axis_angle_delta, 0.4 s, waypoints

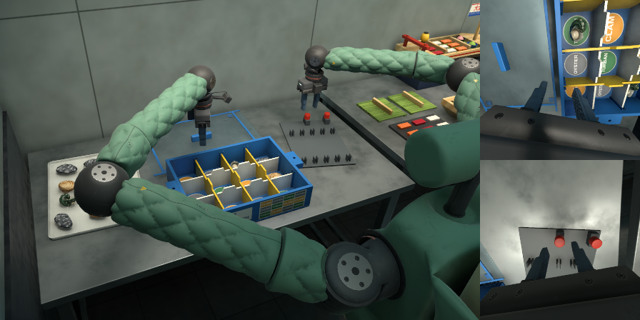R 882 -184 91, 0 0 -100, 0 -100 0, 44. L 753 317 146, 0 0 -100, -96 28 0, 49. Base. Camera -316 689 929, 71 -34 -61, -41 -91 4

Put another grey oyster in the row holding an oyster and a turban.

right position: 0.0 0.0 0.0
left position: 6.6 13.9 -2.5; rotation: 0.77 -0.64 0.05 0.4
base: 0.0 0.0 0.0
